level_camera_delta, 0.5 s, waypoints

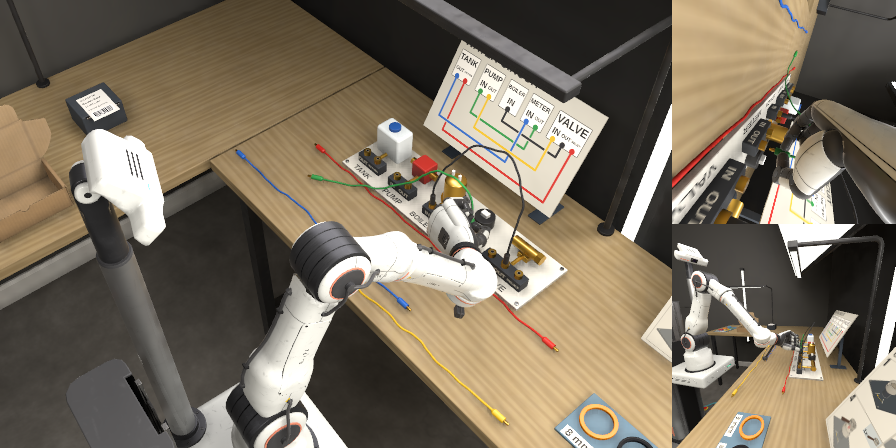R 273 1287 1133, 61 39 69, -75 -1 66, 0, tips 25 54 155, 27 79 157, 9 65 87, -14 62 77, -32 61 70. Base. Camera 1373, -2 75 66, 100 3 0

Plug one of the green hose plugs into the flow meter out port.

R499511500t502511495i502488494m500500500r500500501l501500500 B500500500
